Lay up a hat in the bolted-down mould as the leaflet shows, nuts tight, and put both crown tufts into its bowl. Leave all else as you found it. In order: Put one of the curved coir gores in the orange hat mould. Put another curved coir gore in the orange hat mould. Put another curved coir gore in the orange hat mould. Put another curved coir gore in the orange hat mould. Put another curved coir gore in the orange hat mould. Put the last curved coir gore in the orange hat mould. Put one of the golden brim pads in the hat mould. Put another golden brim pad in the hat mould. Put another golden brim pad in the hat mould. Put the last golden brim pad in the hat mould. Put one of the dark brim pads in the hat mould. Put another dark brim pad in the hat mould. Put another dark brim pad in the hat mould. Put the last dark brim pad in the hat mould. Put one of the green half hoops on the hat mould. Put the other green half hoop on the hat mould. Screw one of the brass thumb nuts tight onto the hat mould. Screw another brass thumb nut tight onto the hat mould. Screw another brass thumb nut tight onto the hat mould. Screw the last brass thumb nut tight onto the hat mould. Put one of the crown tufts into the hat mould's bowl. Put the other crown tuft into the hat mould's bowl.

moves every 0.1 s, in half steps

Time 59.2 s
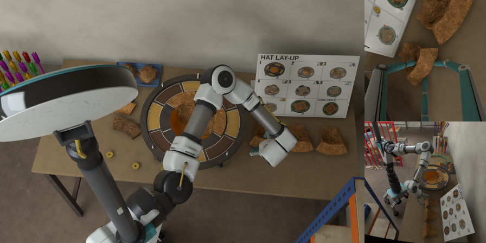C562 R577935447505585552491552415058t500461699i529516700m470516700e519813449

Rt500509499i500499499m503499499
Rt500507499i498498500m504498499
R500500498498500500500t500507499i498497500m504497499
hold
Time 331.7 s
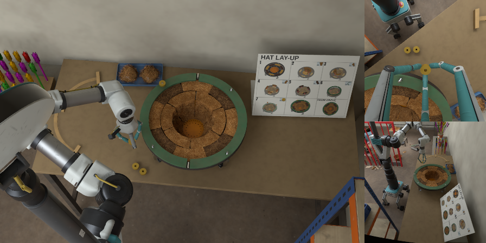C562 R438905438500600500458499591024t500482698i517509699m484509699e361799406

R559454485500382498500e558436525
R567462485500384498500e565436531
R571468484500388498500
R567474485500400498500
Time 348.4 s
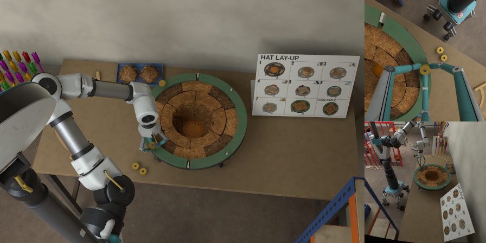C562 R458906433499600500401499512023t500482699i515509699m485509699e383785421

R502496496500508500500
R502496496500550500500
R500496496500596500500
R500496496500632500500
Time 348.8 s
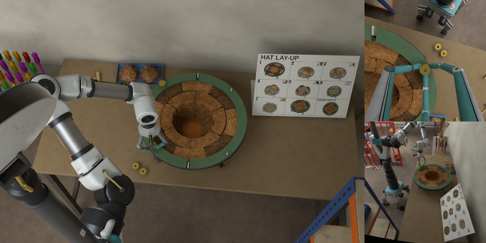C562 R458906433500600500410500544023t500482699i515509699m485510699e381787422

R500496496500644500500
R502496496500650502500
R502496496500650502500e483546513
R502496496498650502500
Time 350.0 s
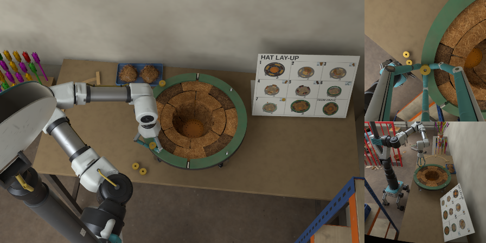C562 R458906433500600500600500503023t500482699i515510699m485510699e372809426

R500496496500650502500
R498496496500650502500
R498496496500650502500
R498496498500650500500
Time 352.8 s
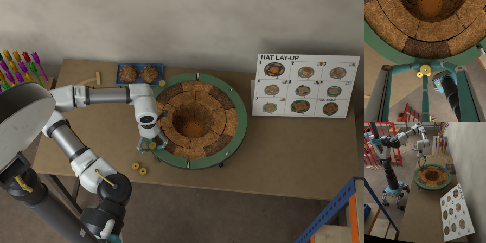C562 R458906433500600501535501406037t500475699i522512700m478513700e370817426

R502496498500348500500
R502498498500348500500
R502498498502350500500
R500498496502350500500e508470497
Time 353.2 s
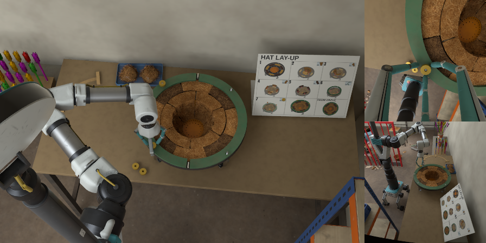C562 R458906433499600500595501468037t500475699i522512700m478513700e371813426

R502498496502350500500
R502498498502350500500
R502498498502350498500
R502498498500350498500
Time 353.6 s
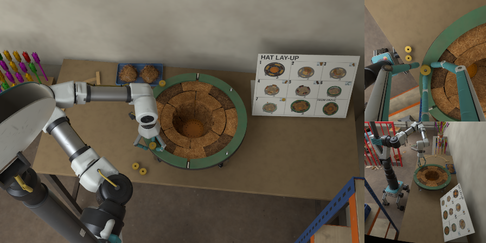C562 R458906433500600501585500553037t500475699i522512700m478513700e373807426

R502496496500350498500e512468495
R502496498500350500500
R502498498502350500500
R502498498502348500500
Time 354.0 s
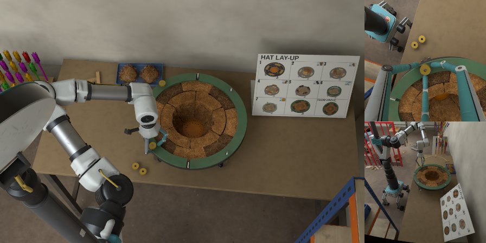C562 R458906433499600500513500599037t500475699i522512700m478513700e375801424

R500498498502348500500
R500498498500350500500e522458494
R502498498500350498500
R502498498502350498500
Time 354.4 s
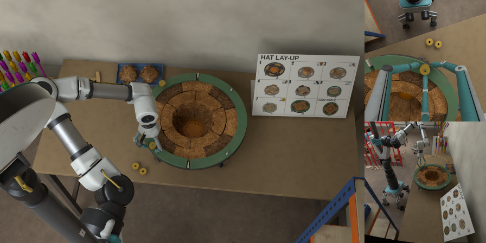C562 R458906433499600500431499572037t500475699i522512700m478513700e378793423

R502496496502350498500
R502498496502376500500t500505500i495497500m505497500
R502498496500420500500t500511500i491495500m509495500
R502498498500462500500t500504499i494497498m505497498
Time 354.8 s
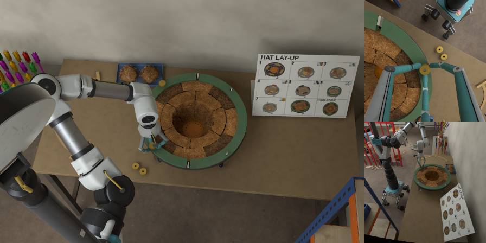C562 R458906433499600500401499515026t500481700i516510700m483510700e383786421

Rt500499500i499499500m501499500
Rt500505499i494496498m507496498
Rt500512497i487492496m513493496
hold
Rm512493496
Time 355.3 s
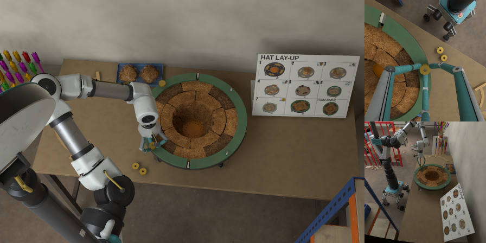C562 R458906433499600500401499512024t500481699i516510700m485509699e383786421

R500498498500508500500i488491495
R500498498500550500500
R500498498500596500500i487491495
R502496496500630500500
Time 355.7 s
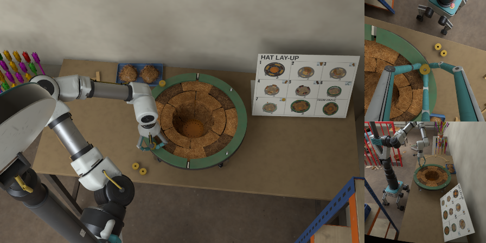C562 R458906433500600501410500544023t500481699i516508699m486510699e381789422

R502496496498644502500t500512497i486492495m511491496e477552518
R502498496498650502500m511490495
R502498496500650502500t500512496i485492495
R500498496500650500500t500513496i484490494m514488494e483544509
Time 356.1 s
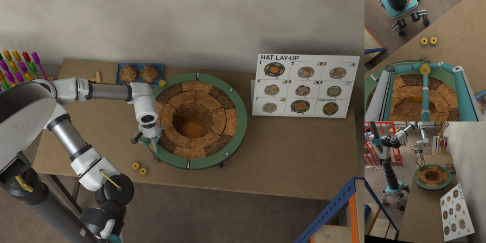C562 R458906433500600500476500597023t500482699i516509699m485510699e376797424

R500496496500650500500t500514495i483489493
R500496496500652502500m515487493
R500496496500652502500i482488493
R500496496500650502500
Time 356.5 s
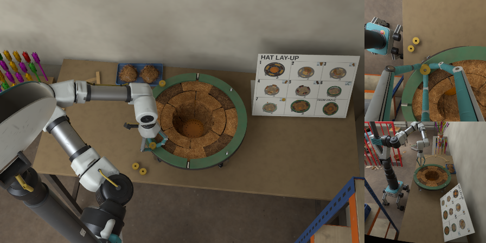C562 R458906433500600500561500580023t500482699i515510699m485510699e374804425

R500496496500650502500
R500496496500650502500
R500496496500650502500
R500496496498650502500
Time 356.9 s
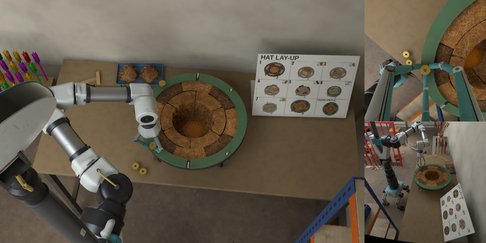C562 R458906433500600501600500504023t500482699i516509699m486510699e372810426

R498496496498650502500
R500496496500652502500
R498496496500652500500t500513496i482488493m514486494
R498496498500650500500
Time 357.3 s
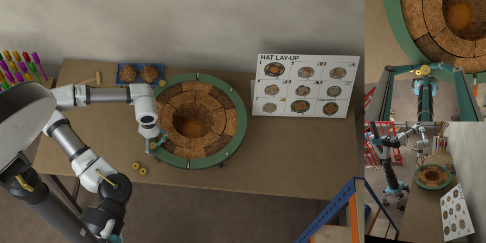C562 R458906433500600500566500425023t500482699i516509699m486510699e371815426

R498496498500650502500e500518504
R500496498500650502500
R500496498500650502500i481489493m512486494
R500496498498650500500
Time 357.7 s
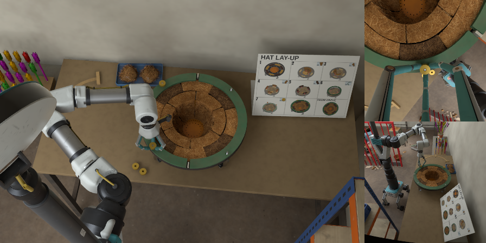C562 R458906433500600500484500401023t500481699i516509699m486509699e370819427

R500496498498650500500
R500496498500650500500
R500496498500644500500t500511497i486492495m510490496
R500496498500604502500t500504499i495497499m503497499
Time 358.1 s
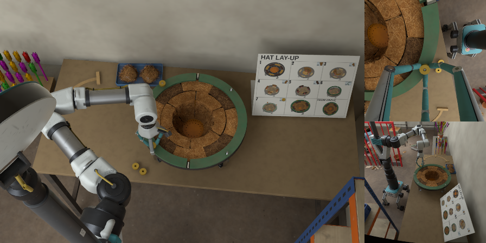C562 R458906433500600500415500448023t500481699i516508699m485509699e369822427

R502496498500558502500t500499500i501500500m500501500
Ri501501500m499501500
Rt500499500i501502500m498501500
Rt500498500i502502500m498500500
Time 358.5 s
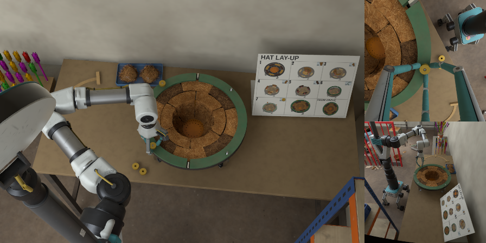C562 R458906433499600500407499462028t500479699i518510700m484511699e370823427

Rt500495500i505503500m495502500
Rt500496500i504502500
Rt500498500m496502500
R502498498500476500500
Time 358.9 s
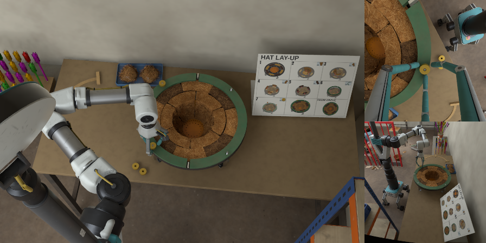C562 R458906433499600500408499462037t500474699i522512700m479513699e370823427

R502498498500430498500
R502498498502390498500
R500498496502368500500
R500498496502360500500
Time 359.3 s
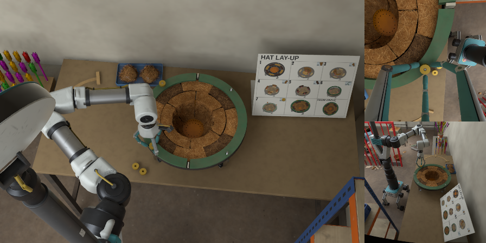C562 R458906433500600500447500415038t500474699i522512700m478513699e370821427

R502498498500358500500
R502496498500358500500
R502496498502358500500e508476501
R502498498502358500500
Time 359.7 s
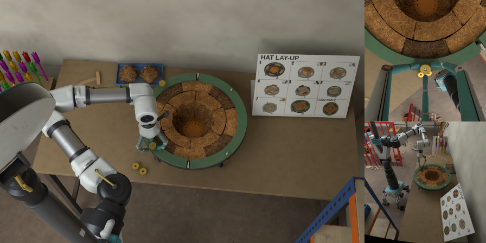C562 R458906433499600500527500404038t500474699i522512700m478513699e370818427

R502498496502356500500
R502498496502356498500
R502498498502356500500
R500498498500358500500
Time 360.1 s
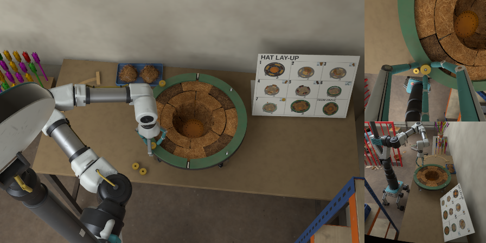C562 R458906433499600501590501457038t500474699i522512700m478513699e371814426

R502498498500358500500
R500498498502358500500
R502496498502358500500e508466497
R502496496502358500500
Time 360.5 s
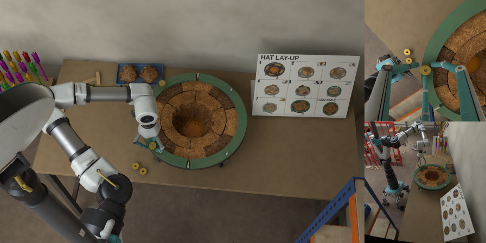C562 R458906433499600500592500538038t500474699i522512700m478513699e372809426

R502498496500356500500
R502498498500356498500
R502498498502358498500
R500496498502358500500
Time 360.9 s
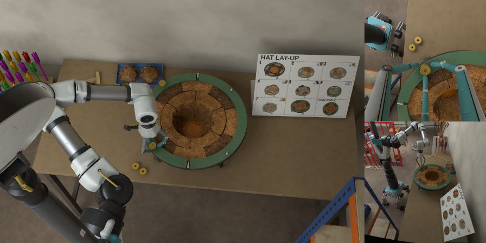C562 R458906433500600500533500594038t500474699i522512700m478513699e374803425

R502498496502358500500
R502498498500358500500
R502498498500358498500e519458492
R502498498500380500500t500506500i495497500m505497500
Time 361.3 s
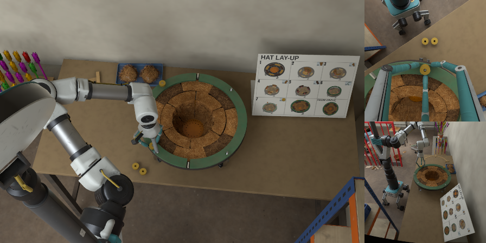C562 R458906433500600500452500588037t500475699i522512700m478513699e377797424

R500498498500424500500t500511500m509494500
R502498498500464500500t500505500i495497500m504497500
Rt500499500i495497500m500499500
Rt500505498i495498498m505497498
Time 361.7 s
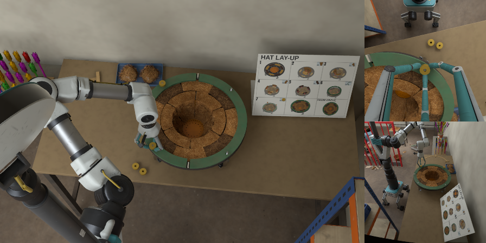C562 R458906433499600500433500574026t500479700i516508700m482510700e378793423

Rt500511497i490495496m513494496
Rt500513496i489494495m515493495
hold
R500498498502508500500i488493496m514492495
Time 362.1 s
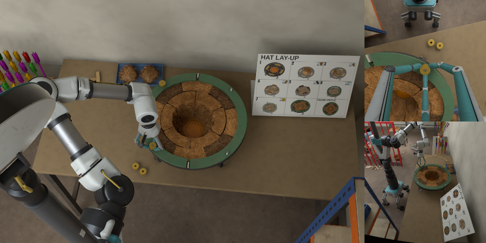C562 R458906433500600500433500574023t500482699i515508699m484510699e378793423

R500496498500548500500t500513496i486492495m516491494
R500496498500592500500t500514496i484492494m517490494
R500498498500626500500t500512496i486494495m515490494
R500496498500640502500t500510497i488496496m512491496
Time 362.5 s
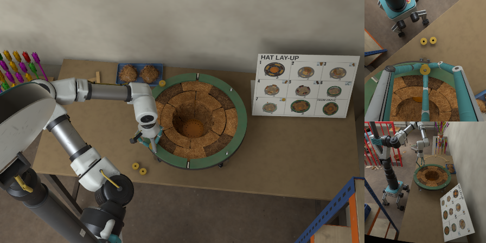C562 R458906433500600500479500598023t500482699i516507699m484510699e376797423

R502496498500644502500
R502498498500646502500
R502498498500646500500m512490495
R502496496500646500500
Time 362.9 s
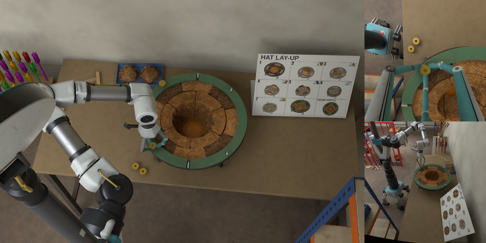C562 R458906433500600500560500580023t500482699i516508699m484510699e373805425

R502496496500646502500
R502496496500646502500
R502496496500646502500
R500496496498638500500
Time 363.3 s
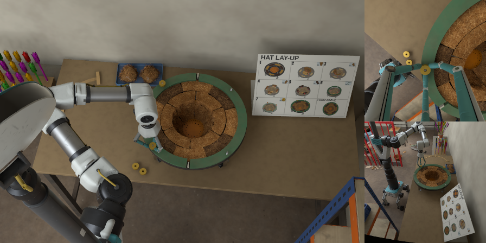C562 R458906433500600501600500506023t500482699i516508699m484510699e372811426

R500496496500598500500t500511497i485495495m513489495
R500496496500552500500t500512496i483494494m515487494
Rt500513496i481493493m516486493
hold
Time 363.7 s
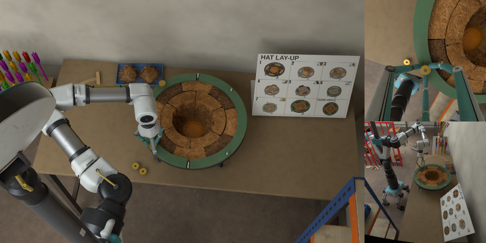C562 R458906434500600500597500474023t500483699i516508699m485510699e371813426

Rt500513496
hold
Rt500520493i473488489m524481488
R502496496t500523491i468486486m529479485
R502496496500522502500t500524491e504498506
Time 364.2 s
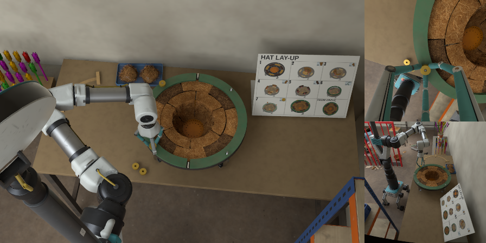C562 R458906434500600500596500473022t500483698i515508699m485510699e371813426

R502496496500562502500i468486486m530478485
R502496496500598502500
R502496496498618500500
R502496496498614500500
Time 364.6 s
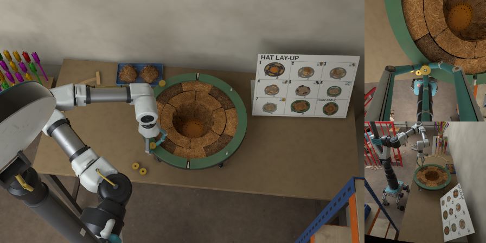C562 R458906434500600500568500427022t500484698i516507699m485511699e371815427

R502496496500598500500i467488486m529478485
R504496496500584500500
R504496496500576500500i466489486m528476486
R504496496500572500500
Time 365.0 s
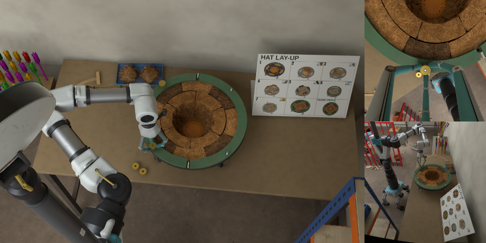C562 R458906434500600500524500403022t500483698i516506699m486511699e370818427

R504496496500572500500i466490486m527476485
R504496496500572500500
R504496496500572500500i465493486m527475485
R502496494500560500500m526473485
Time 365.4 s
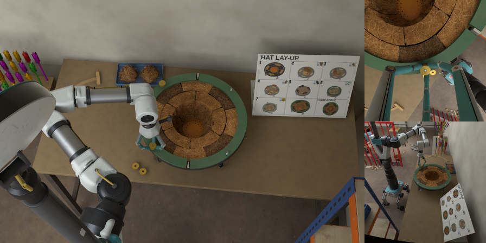C562 R458906434500600500483500401021t500484698i516504699m487513699e370820427

Ri464496486m525471485
hold
Ri463498486m524469485
hold
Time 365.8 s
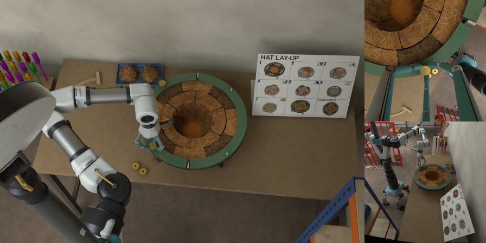C562 R458906433500600500473500404021t500484698i516504699m487513699e370820427

R502496496500502502500t501523492i463500486m523468485
hold
Rt501523492i462501486m523467485
R502496496500504500500
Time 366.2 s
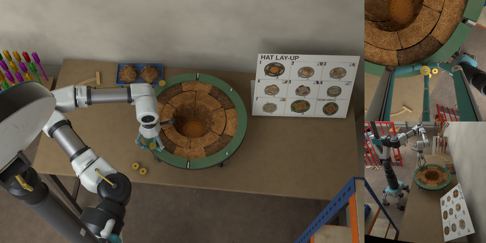C562 R459906433499600500473500404021t500484698i515505699m486513699e371820428

R502496494500520500500t501523492i462502486m523466484
R503496494500538500500
R503496492500550500500t501523492i462502486m523465484
R503496492500556500500
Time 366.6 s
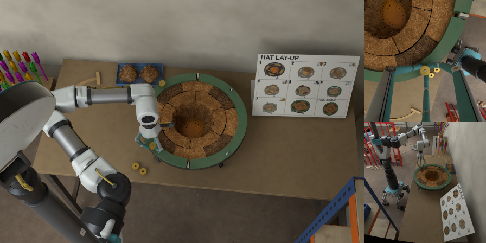C562 R459906433499600500455500411021t500483699i515504699m485513699e371821428

R501496492500558500500t501523491i463503486m522464483
R501496492500556500500
R502496494500540500500
R500496494t501524491i465505487
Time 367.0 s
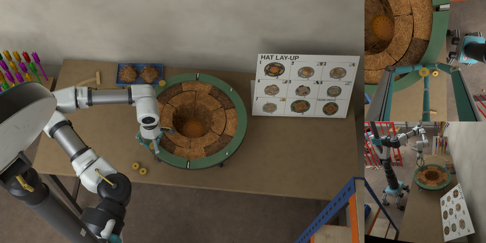C562 R459906432500600500432500426019t500485698i510501697m483514700e371822428

Rt501522493i469507489
R496496500500504500500
hold
hold
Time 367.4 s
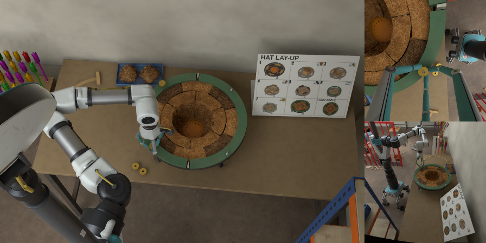C562 R459906432500600500431500428021t500483699i505511697m483513699e371822428

Rt500512496i490495496m515485494
Rt500501499i503496500m500501500
R498496502t500500499i503496500m499501500
Rt500500499i503496500m497501500
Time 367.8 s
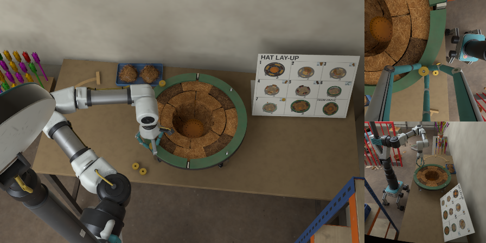C562 R459906432500600500430500428024t500481699i510509698m483515700e370822428

Rt500500499i503496500m497501500
Rt500499500i504496500m497501500
Rt500492500i513503500m493502500
Rt500490501i515507501m494500500
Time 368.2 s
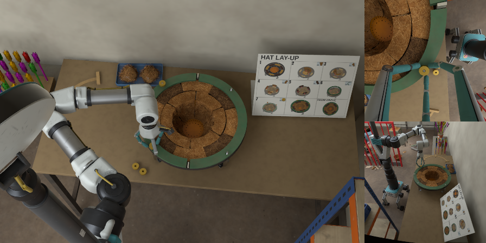C562 R459906432500600500430500428037t500475698i520508698m477516700e370822428

Ri510507501m497499500
Rt500498501i502504501m500498500
Rt500501500
Rm500499500
R502496498t500501500
hold
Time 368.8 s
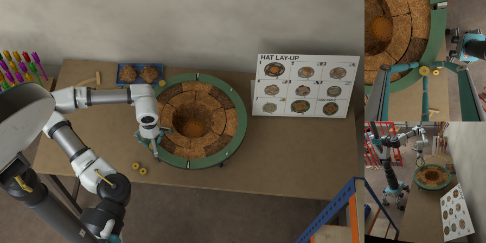C562 R459905433500600500430500428044t500472699i525514700m475514700e370822428

R502486498
R502468498
R502448498
R500432496
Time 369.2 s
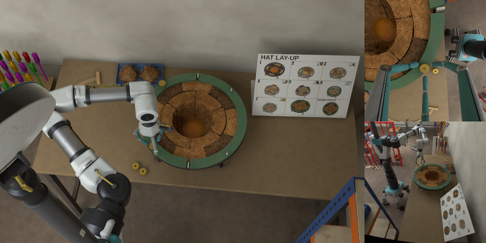C562 R459900433500600500430500428044t500472699i525514700m475514700e370821427

R502428496
R500436496
R502454496
hold
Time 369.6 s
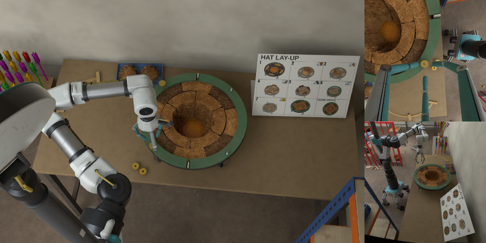C562 R459890432500600500430500428044t500472699i525514700m475514700e370817426

R502488498
hold
hold
hold
B501500500
